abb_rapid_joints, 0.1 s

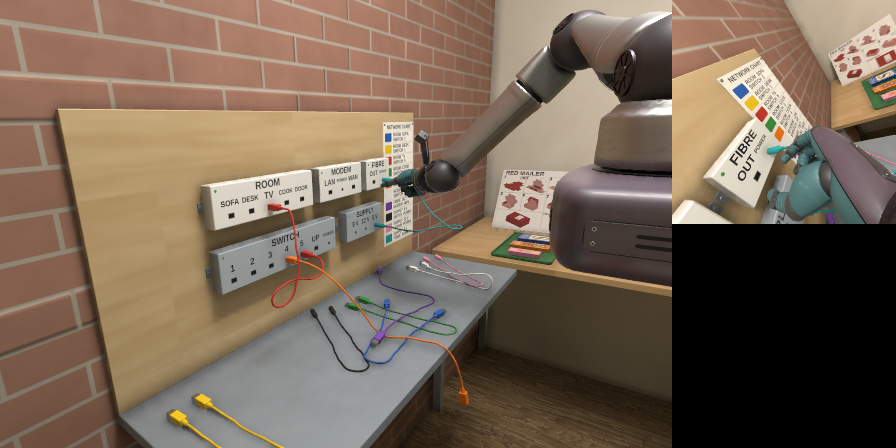R joints 66 75 43 90 -3 -51 39, 644 -388 1121, 96 0 -28, 0 -100 0, 23, tips 15 20 124, 15 74 126, 6 43 74, -10 41 66, -22 39 60. Torso joints 908. Base. Camera 80 568 1278, 61 -76 -24, -79 -62 -4
MoveAbsJ [66.1,74.9,42.6,90.3,-3.0,-51.3,39.1], vmax, fine, tool0;
g_MoveTo 23.1;
Set_thumb [14.9,20.4,124.4];
Set_index [15.4,73.7,125.5];
Set_middle [5.9,43.4,73.8];
Set_ring [-9.7,40.8,66.0];
Set_little [-21.6,39.0,59.6];
Set_torso [908.5];
Set_base [0.0,0.0,0.0];

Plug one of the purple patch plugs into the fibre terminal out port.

MoveAbsJ [71.0,71.6,42.5,97.6,-5.3,-53.0,40.7], vmax, fine, tool0;
g_MoveTo 27.6;
Set_thumb [15.0,16.9,124.3];
Set_index [15.2,76.8,125.4];
Set_middle [5.7,43.5,73.9];
Set_ring [-9.7,40.7,65.6];
Set_little [-21.3,38.7,59.3];
Set_base [0.1,0.0,0.0];
